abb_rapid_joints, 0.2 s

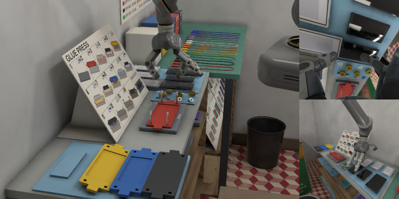R joints -8 51 -29 99 19 49 100, 599 -134 52, -4 -1 -100, -86 -50 4, 61, tips 0 -43 167, 30 124 158, 0 41 169, -30 125 157. Torso joints 853. Base. Camera -162 1225 616, 49 -78 -39, -85 -52 -1
MoveAbsJ [-8.4,50.5,-28.9,98.6,19.3,48.6,100.3], vmax, fine, tool0;
g_MoveTo 60.6;
Set_thumb [0.0,-43.1,167.0];
Set_index [30.3,123.7,158.0];
Set_middle [0.0,40.8,168.8];
Set_ring [-30.3,124.9,156.6];
Set_torso [853.2];
Set_base [0.0,0.0,0.0];

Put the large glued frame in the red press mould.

MoveAbsJ [-5.6,49.6,-24.8,97.5,15.6,47.6,88.3], vmax, fine, tool0;
g_MoveTo 60.9;
Set_index [30.3,125.1,157.3];
Set_middle [0.0,41.2,168.9];
Set_base [-0.1,0.0,0.0];
